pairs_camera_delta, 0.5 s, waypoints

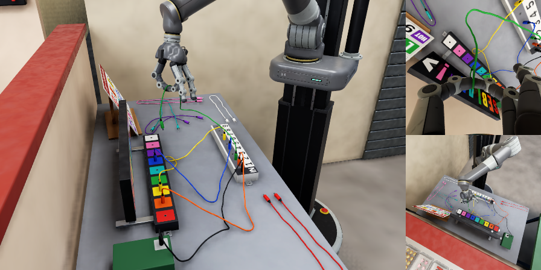R -130 -166 1247, -11 94 32, 83 26 -49, 0, tips 0 -12 157, 30 95 176, 0 6 159, -30 95 177. Base. Camera 1535, -1 -88 -48

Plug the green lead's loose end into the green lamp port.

position x=+13 y=+6 z=+79 rotation rx=+0.2 ry=+6.0 rz=+3.2 thumb thumb_x=+0 thumb_y=+9 thumb_z=-6 index index_x=+0 index_y=+0 index_z=+0 middle middle_x=+0 middle_y=-16 middle_z=-10 ring ring_x=+0 ring_y=+0 ring_z=+0 | base forward=+0 left=+0 turn_left=+0.0
